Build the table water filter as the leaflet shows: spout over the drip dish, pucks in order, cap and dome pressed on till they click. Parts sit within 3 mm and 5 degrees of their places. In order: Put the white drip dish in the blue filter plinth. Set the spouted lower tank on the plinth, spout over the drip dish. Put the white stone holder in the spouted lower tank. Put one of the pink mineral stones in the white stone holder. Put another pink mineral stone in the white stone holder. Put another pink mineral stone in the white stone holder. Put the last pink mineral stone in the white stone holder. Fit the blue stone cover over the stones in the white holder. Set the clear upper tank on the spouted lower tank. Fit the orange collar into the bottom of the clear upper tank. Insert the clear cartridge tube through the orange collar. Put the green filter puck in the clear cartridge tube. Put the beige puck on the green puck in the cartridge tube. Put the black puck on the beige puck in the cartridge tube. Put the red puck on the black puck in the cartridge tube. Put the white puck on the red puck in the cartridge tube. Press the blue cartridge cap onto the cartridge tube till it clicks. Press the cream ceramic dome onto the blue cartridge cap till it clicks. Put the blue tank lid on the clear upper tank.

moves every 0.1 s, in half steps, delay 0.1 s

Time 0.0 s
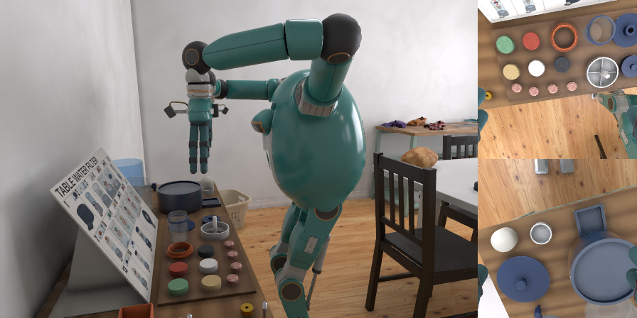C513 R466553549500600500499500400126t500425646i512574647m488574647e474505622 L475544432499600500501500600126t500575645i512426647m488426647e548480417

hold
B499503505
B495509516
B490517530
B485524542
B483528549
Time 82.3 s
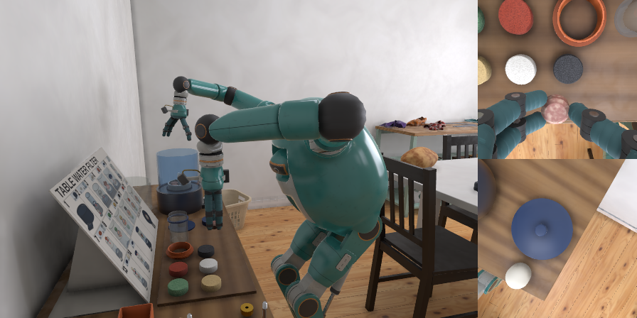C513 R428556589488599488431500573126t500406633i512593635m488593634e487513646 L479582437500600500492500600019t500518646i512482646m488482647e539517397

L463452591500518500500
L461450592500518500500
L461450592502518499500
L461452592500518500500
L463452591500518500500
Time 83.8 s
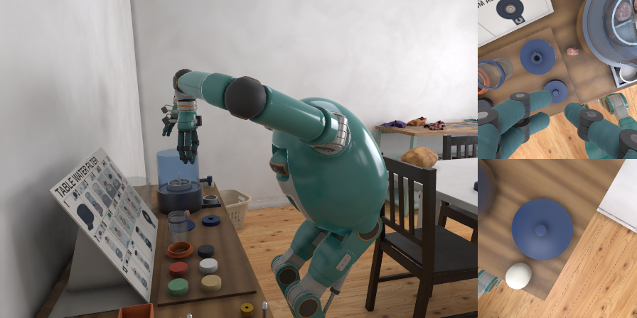C513 R428556589488599488431500573126t500406633i512593635m488593634e487513646 L460555486500600500525500597013t500516645i512486646m488485646e502509426

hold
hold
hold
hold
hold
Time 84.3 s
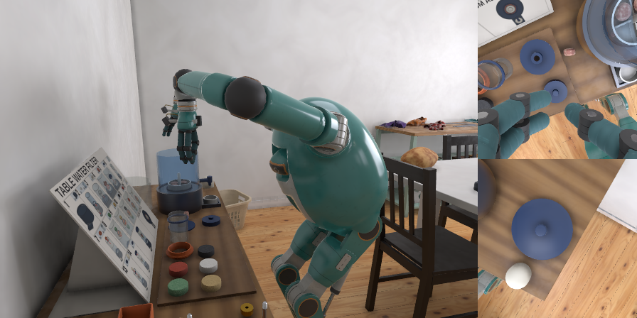C513 R428556589488599488431500573126t500406633i512593635m488593634e487513646 L460555486500600500525500597013t500516645i512486646m488485646e502509426

L498488501500492500500t500507500i500493500m500493500
L496480502499484498500t500512500i500488500m500489500
L494484505499474498500m500490500
L492498506499466498500
L492506506500462496500
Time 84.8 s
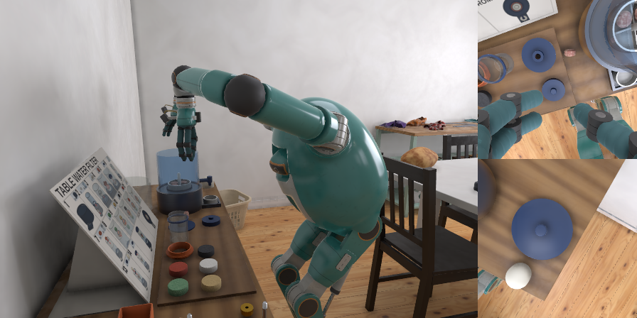C513 R428556589488599488431500573126t500406633i512593635m488593634e487513646 L459553487501600500511500599034t500526645i512476646m488476646e501507428

L492512506500462496500
L492514506501464497500
L491514505501464497500
L493514504501462497500
L494514505501462497500
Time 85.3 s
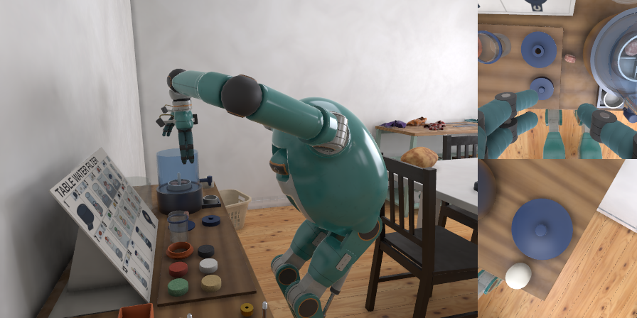C513 R428556589488599488431500573126t500406633i512593635m488593634e487513646 L457556489505600502476499597036t500527645i512474647m488474646e499508429

L492514506501464497500e498496505
L492514506501464497500
L492514506501462497500
L494514505501462497500
L493514504501464497500
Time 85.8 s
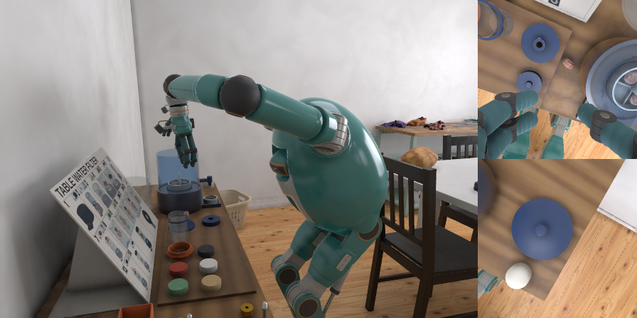C513 R428556589488599488431500573126t500406633i512593635m488593634e487513646 L455560491506600505444500583036t500527645i512474647m488474646e498508431

L491514505502464499500
L491514505502462499500
L493514504504462498500
L494514505504464498500
L494514505502464499500
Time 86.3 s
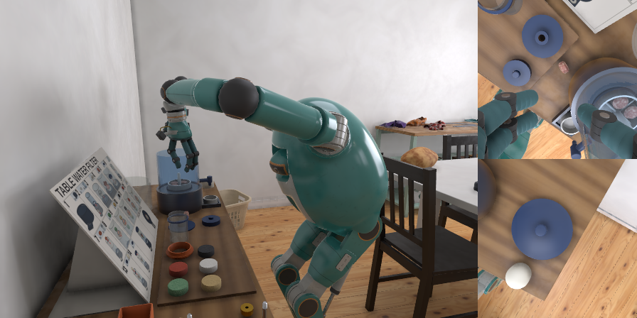C513 R428556589488599488431500573126t500406633i512593635m488593634e487513646 L453563492506599509419500558036t500527645i512474647m488474646e498510430

L492514506502462499500
L491516505504462498500
L493524504504464498500
L493536504504464498500e500508496
L494562505503466501500e499514494
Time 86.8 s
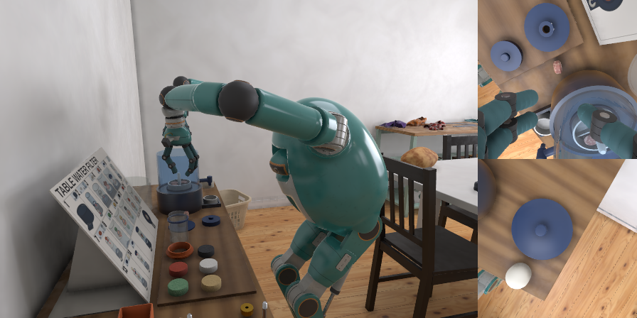C513 R428556589488599488431500573126t500406633i512593635m488593634e487513646 L451569493504599513404500528036t500527645i512474647m488474646e498511430

L496586505503470501500
L499602503502480499500
L498604501500490500500
L498588501501496502500
L500566500
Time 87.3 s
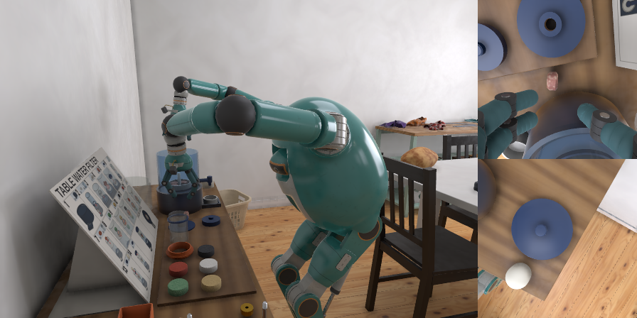C513 R428557589488599488431500573126t500406633i512593635m488593634e487513646 L449593494502599515400500508036t500528645i512474647m488474646e495522429

L502536499
hold
L500500500
hold
hold
L500506500
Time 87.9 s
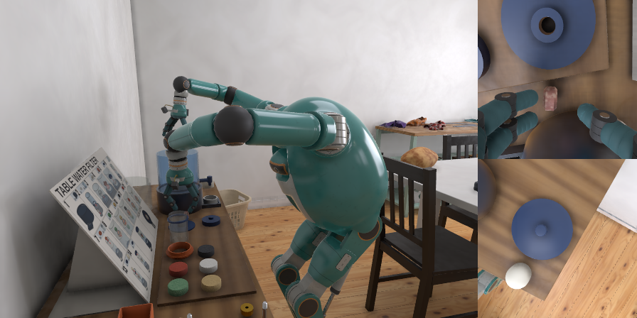C513 R428556589488599488431500573126t500406633i512593635m488593634e487513646 L449599495501599516400500508036t500528645i512474647m488474646e495524429

L498514501
L499520503499498498500
L501520502
L498514501
L491506500
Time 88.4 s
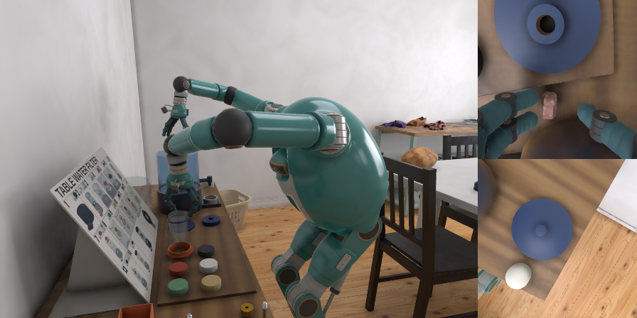C513 R428556589488599488431500573126t500406633i512593635m488593634e487513646 L449604495502599515400501507036t500528645i512474647m488474646e494527430

L487498500
L487494500
L487494500
L487494500498498501500
L492492502498492501500
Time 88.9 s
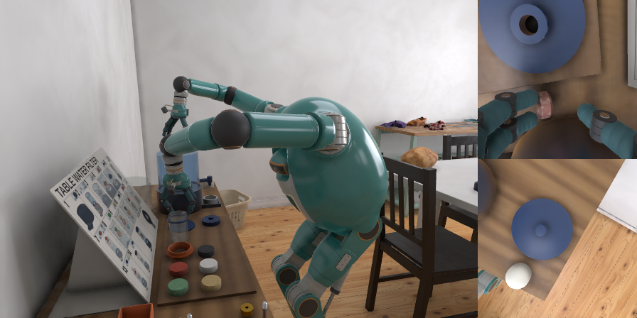C513 R428556589488599488431500573126t500406633i512593635m488593634e487513646 L446602495501599515400500506036t500528645i512474647m488474646e493527431

L499490503498484501500t500497500i500502500m500503500
L503492501496476502500t500498500m500502500
L504494500496474500500i500502500m500502500e500482504
L503498501497476499500t500499500i500502500m500502500
L502498504497480499500t500495499i500504499m500504499
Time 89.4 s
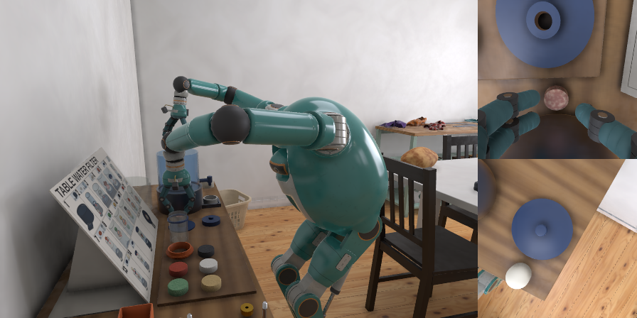C513 R428556589488599488431500573126t500406633i512593635m488593634e487513646 L446601495498599513401500486032t500525645i512476646m488477646e493524432

L503500501t500499500i500501500m500501500
L500500500500496500500i500499500m500499500
Lt500502501
L500500500t500501501
hold
L500502500t500497499i500502500m500502500
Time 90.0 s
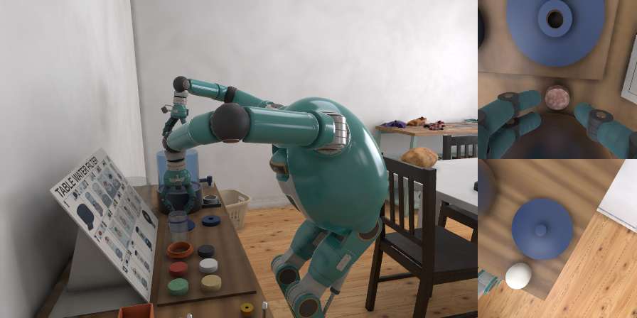C513 R428556589488599488431500573126t500406633i512593635m488593634e487513646 L446601495498599512402500481031t500525646i512477646m488477646e493523432

L497508499t500498500i500501500m500501500
L497524499t500497499i500502500m500502500
L500534500t500501500i500499500m500499500
L502526499t500501500i500500501m500500501
hold
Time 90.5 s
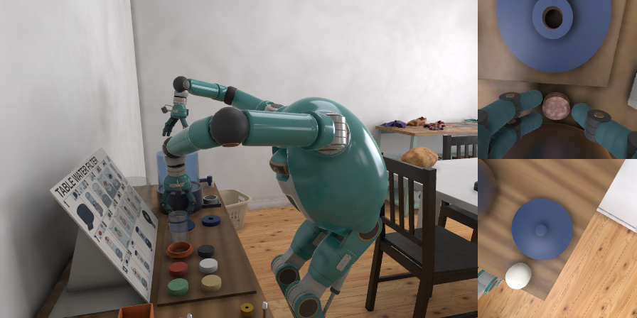C513 R428557589488599488431500573126t500406633i512593635m488593634e487513646 L446606495498599512402500481028t500523645i512478646m488478646e492526433

Li500501500
Lt500497501i500505500m500504500
Lt500496501i500506500m500506500
Lt500496501i500506500m500506500
Lt500494500i500505500m500505500
Lt500496499i500502499m500503499
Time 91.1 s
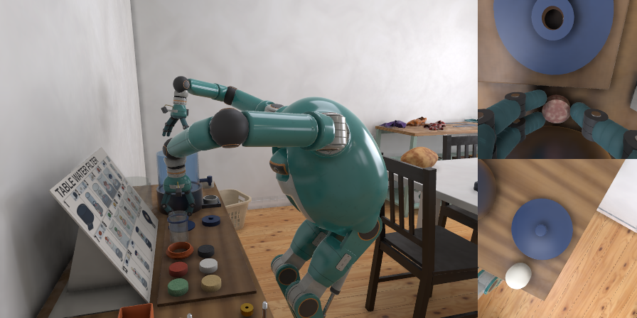C513 R428556589488599488431500573126t500406633i512593635m488593634e487513646 L446606495498599512402500481021t500520646i512483647m488482648e492526433

Lt500494497i500504498m500505497
Lt500492496i500505497m500507497
Li500505498
Lt500491497i500506498m500508498
Lt500493498i500504499m500507498
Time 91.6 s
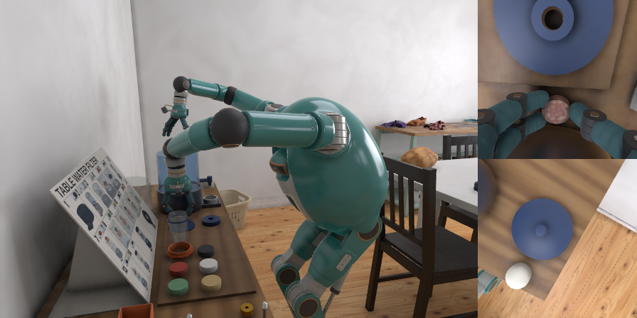C513 R428556589488599488431500573126t500406633i512593635m488593634e487513646 L446606495498599512402500481019t500519645i512484646m488482647e492526433

hold
L500496500
L500474500
L498444501
L498416501
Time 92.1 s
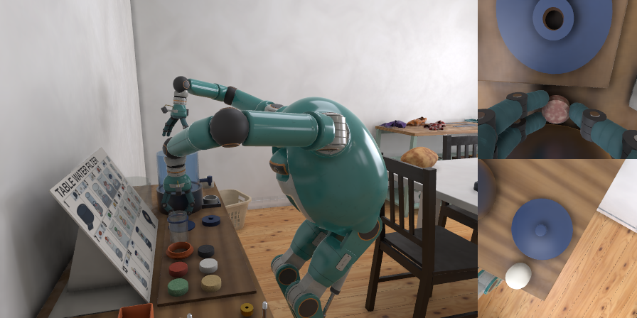C513 R428557589488599488431500573126t500406633i512593635m488593634e487513646 L446602495498599512402500481019t500519645i512484646m488482647e493523432

L500400500
Re500502500 L500392500e513444500
L501392502e515444503
L499392503500504500500
L499392503500510500500
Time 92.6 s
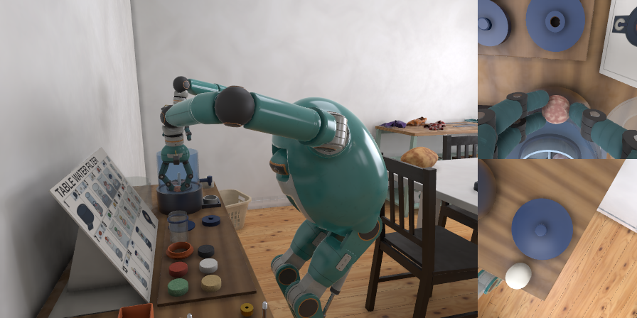C513 R428557589488599488431500573126t500406633i512593635m488593634e487513646 L446575495498599512402500482019t500519645i512484646m488482647e497510432

L498398505500518500500
L498410510500528500500
L500436513499534498500
L500460513499536498500
L499478512500538500500
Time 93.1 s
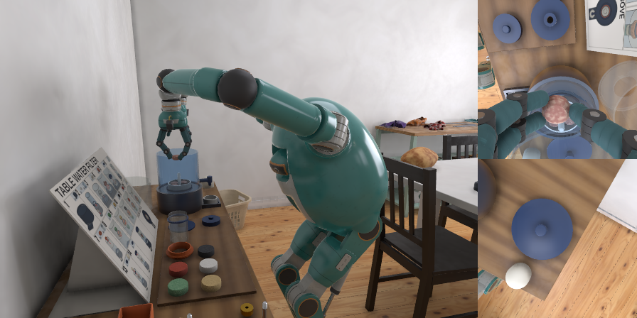C513 R428556589488599488431500573126t500406633i512593635m488593634e487513646 L446553497501599512400500505019t500519645i512484646m488482647e496503437

L499486512500538500500
L501492511500536500500
L500490513500536500500
L500490513500538500500
L500492513500538500500
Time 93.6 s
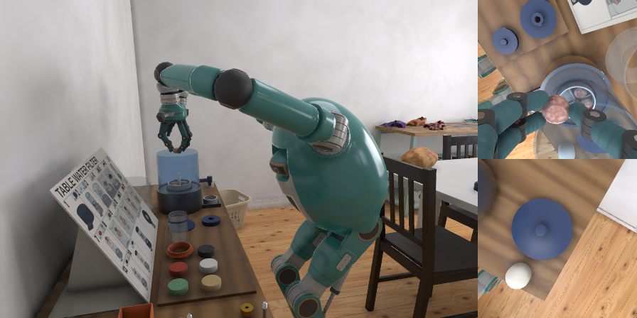C513 R428556589488599488431500573126t500406633i512593635m488593634e487513646 L446549501504599511408500539019t500519645i512484646m488482647e494504441

L499494512500536500500e495496516
L500494513500536500500
L501494515500538500500
L501498515500538500500
L499498516500536500500
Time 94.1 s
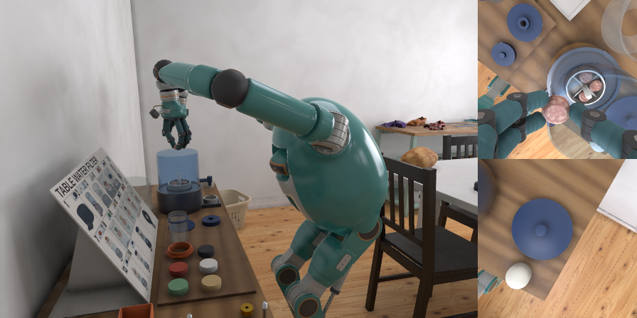C513 R428556589488599488431500573126t500406633i512593635m488593634e487513646 L446547504508599509427500568019t500519645i512484646m488482647e492504446

L499498516500536500500
L501500515500538500500
L501500515500538500500
L499500516500536500500
L500500518500536500500
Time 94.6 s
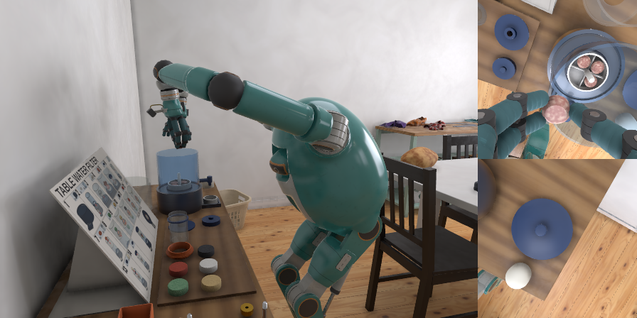C513 R428556589488599488431500573126t500406633i512593635m488593634e487513646 L446547508511599505455500589019t500519645i512484646m488482647e489505452

L500500518500536500500
L501500515500536500500
L502500517500538500500
L499500516500538500500
L499500516500538500500e501482524
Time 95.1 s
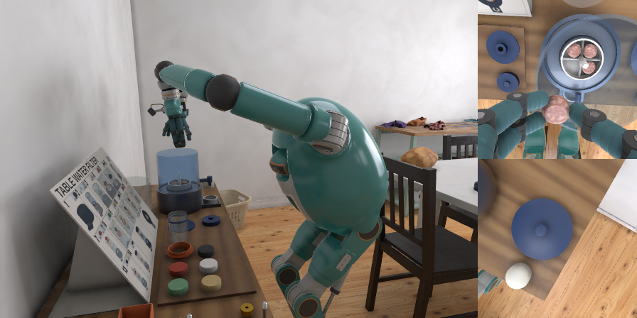C513 R428556589488599488431500573126t500406633i512593635m488593634e487513646 L447547513512599502488500599019t500519645i512484646m488482647e487506458

L502500517500536500500e503478523
L502498517500536500500
L501504515500538500500
L499514516500538500500
L499530516500536500500
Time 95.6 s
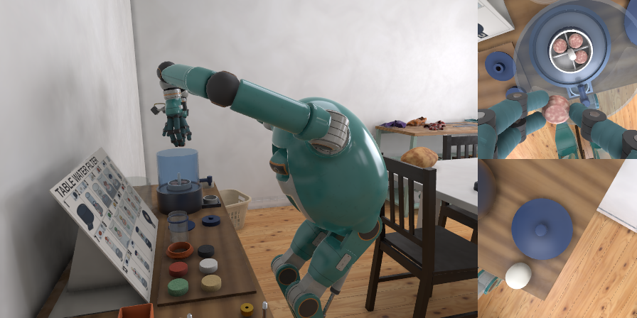C513 R428556589488599488431500573126t500406633i512593635m488593634e487513646 L447547517512599497523500597019t500519645i512484646m488482647e487505463

L500558513500532500500
L502586513500528500500
L502604508500518500500
L499604503500508500500
L500588500
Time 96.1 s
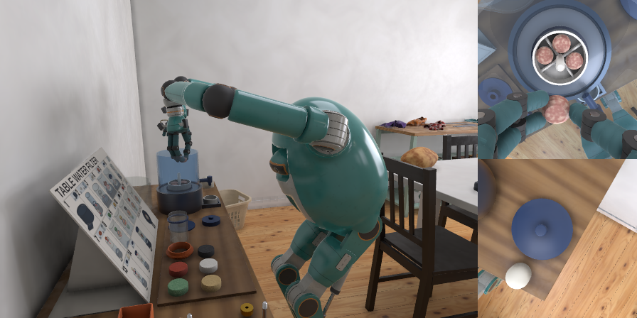C513 R428556589488599488431500573126t500406633i512593635m488593634e487513646 L447568520511599494546500589019t500519645i512484646m488482647e484516463

L500566500
L500536500501500502500
hold
hold
hold
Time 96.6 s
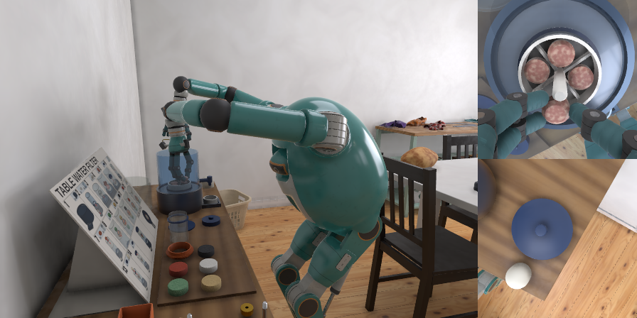C513 R428556589488599488431500573126t500406633i512593635m488593634e487513646 L447579520510599494546500589019t500519645i512484646m488482647e483521462

hold
L497502499
L496506500
L496510500i500503500m500508498
L500510500
L500512500
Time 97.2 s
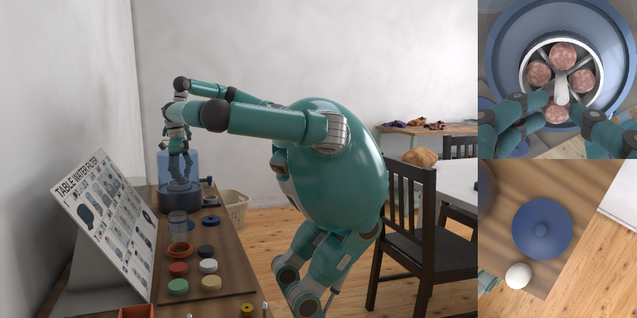C513 R428556589488599488431500573126t500406633i512593635m488593634e487513646 L446581520510599494546500589019t500519645i512484647m488482647e483522462

L500512500t500495498i500503499m500506498
Lt500498499i500501499m500502499
Lt500501500i500499500m500499500
Lt500502500i500497500m500498500
Lt500503500i500496500m500497500
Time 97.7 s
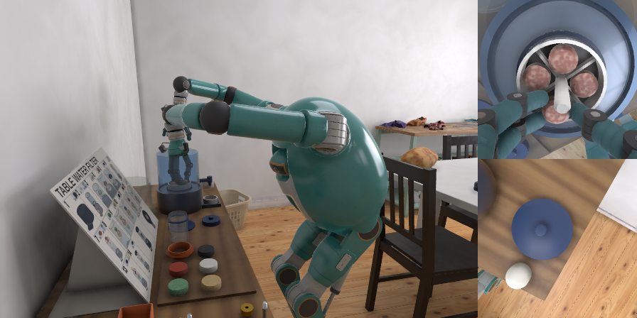C513 R428556589488599488431500573126t500406633i512593635m488593634e487513646 L446583520510599494546500589021t500520645i512483647m488481647e482523462

Lt500503500m500497500
Lt500501500i500496500
Li500498500
hold
hold
L500474500m500500499
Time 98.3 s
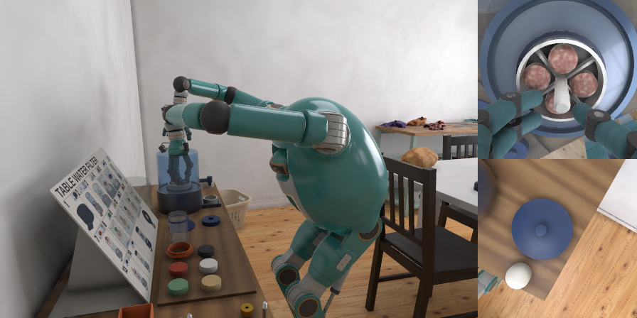C513 R428556589488599488431500573126t500406633i512593635m488593634e487513646 L446583520510599494546500589027t500523646i512478647m488478647e482523462

L500442500
L500412500
Re500502500 L500398500t500501500i500499500m500499500e511442512
L500390496
L501392488
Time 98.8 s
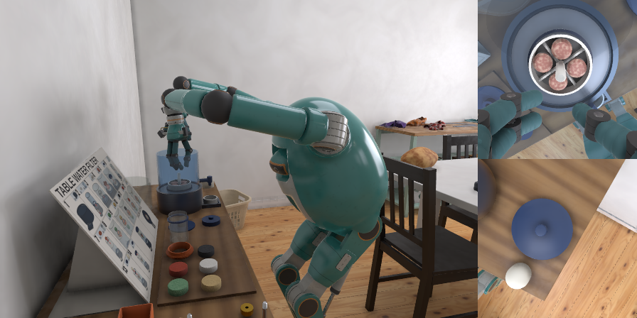C513 R428557589488599488431500573126t500406633i512593635m488593634e487513646 L446563520510599494546500589028t500523646i512478647m488478646e485511464

L504410460500502500500e523448479
L507438431501504502500e529452447
L511486411502506504500e527482417
L513530406502506504500e525508404
L511562411502506504500
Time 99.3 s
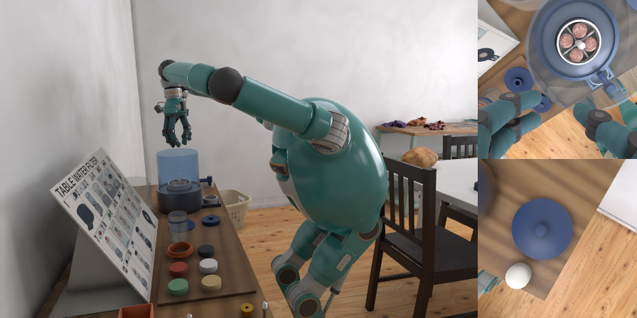C513 R428556589488599488431500573126t500406633i512593635m488593634e487513646 L448548504508600495549500587029t500523646i512477647m488477646e492503448

L509576421505506504500
L510586427504506503500
L510588432502506504500
L509594439502506504500
L508598449502506504500
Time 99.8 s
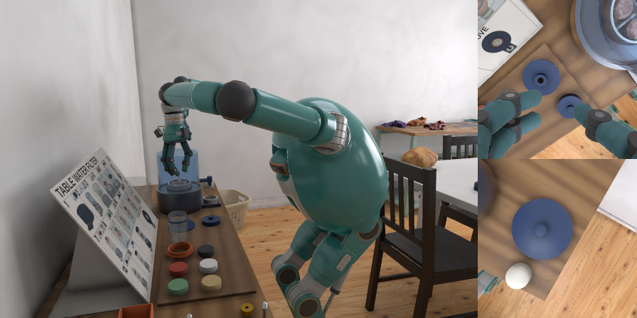C513 R428556589488599488431500573126t500406633i512593635m488593634e487513646 L450570484504600497554500584029t500523646i512477647m488477646e498514428

L506602463502506504500
L503604476502506504500
L503590487502504504500
L502568495502502504500
L500536500501502502500
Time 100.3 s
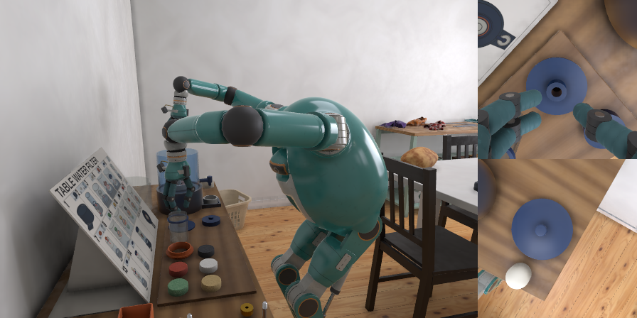C513 R428556589488599488431500573126t500406633i512593635m488593634e487513646 L451595477501600499558500582029t500523646i512477647m488477646e500527421

L500512500
hold
hold
L500502504t500499500i500501500
L501508506502500499500m500501500
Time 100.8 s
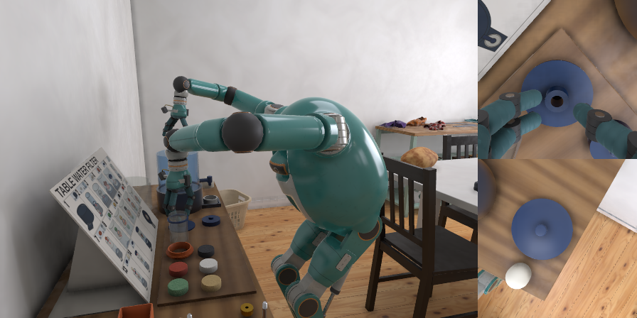C513 R428556589488599488431500573126t500406633i512593635m488593634e487513646 L451598477500600499558500581029t500523646i512477647m488477646e500528422

L502522504
L500534500
L500526500
hold
hold
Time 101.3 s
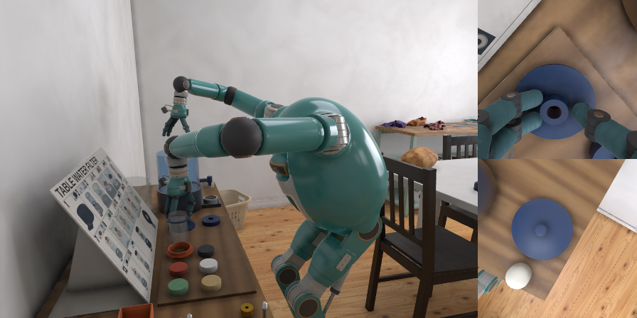C513 R428556589488599488431500573126t500406633i512593635m488593634e487513646 L451604477500600500558499581027t500523645i512478647m488478646e499531422

Lt500496500i500505500m500504500
Lt500495500i500506500m500505500
Lt500495500i500506500
Lt500496500i500504500m500505500
Lt500497499i500503499m500502500
Lt500493497i500505497m500504498
Lt500490496i500508497m500506497
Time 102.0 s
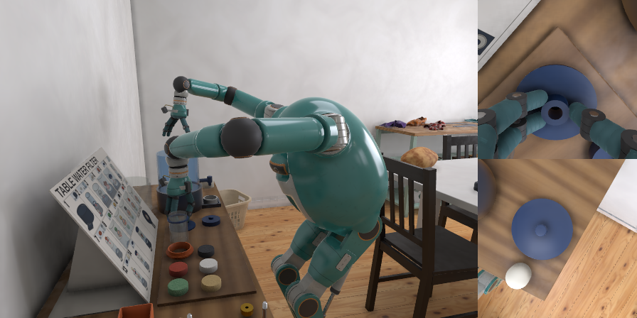C513 R428556589488599488431500573126t500406633i512593635m488593634e487513646 L451604477500600500558500581018t500518646i512483647m488482647e499531422

hold
Lm500507498
Lt500492497i500507498m500506498
Lt500494498i500505499m500505499
L500496500
L500474500501496502500i500506498
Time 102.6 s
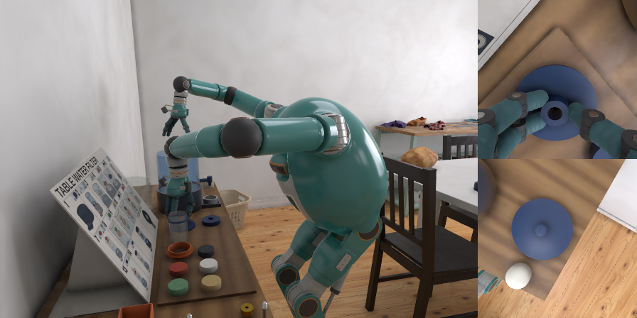C513 R428556589488599488431500573126t500406633i512593635m488593634e487513646 L451604477501600500558499581018t500518645i512483647m488482646e499530422

L500446500501490502500
L498420501500484500500
L498404501499482498500
L500394500500480500500
Re500500500 L500394500500480500500e510444506
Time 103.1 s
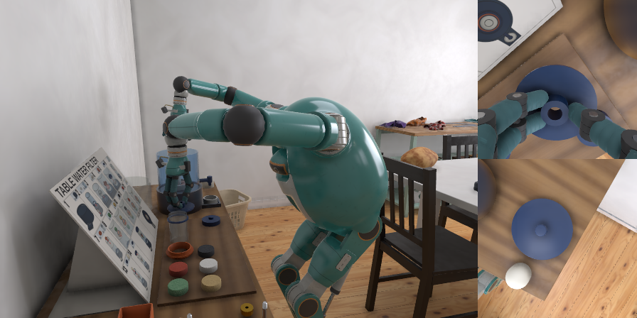C513 R428556589488599488431500573126t500406633i512593635m488593634e487513646 L451582478500600501546500589018t500518645i512484647m488483647e501521421

L500394500500480500500
L497394504500480500500
L496396513500478500500
L494402528499474498500
L490416550499470498500
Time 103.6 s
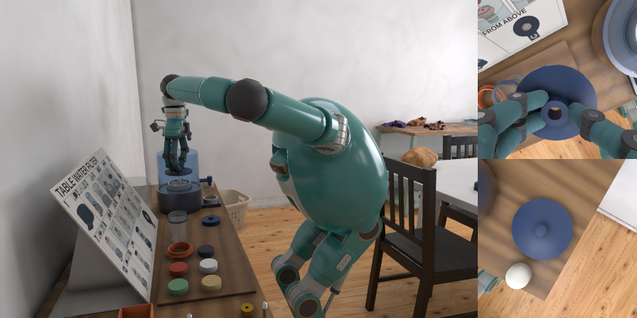C513 R428556589488599488431500573126t500406633i512593635m488593634e487513646 L451554480500600501527500596018t500518645i512484647m488483647e502508426

L485430571500468500500
L481456586498470501500e469466576
L479482596498470501500e467474584
L478502601500470500500e466488587
L477518599500470500500
